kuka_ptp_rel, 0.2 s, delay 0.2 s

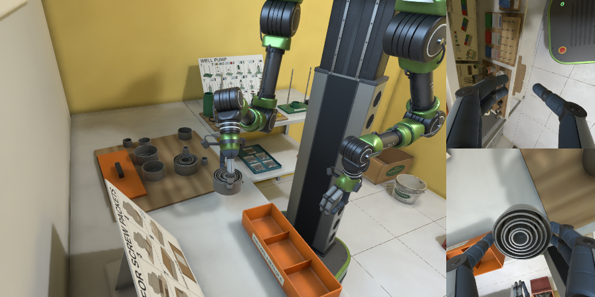R joints -16 6 121 22 -92 152, 482 -64 919, 0 -1 -100, -62 -78 1, 86, tips 0 -50 145, 12 52 147, -12 53 147. L joints -15 -45 135 0 -103 1, 218 184 779, 44 -11 -89, -86 22 -46, 40, tips 0 29 145, 12 -28 147, -12 -28 147. Torso joints 597. Base. Camera 1026 439 1450, -62 -60 -51, -71 70 4

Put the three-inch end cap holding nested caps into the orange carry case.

R: PTP_REL {A1 -4.77, A2 4.25, A3 -5.94, A4 -0.90, A5 2.05, A6 0.94}
R: GRIP(71.0)
L: GRIP(39.4)
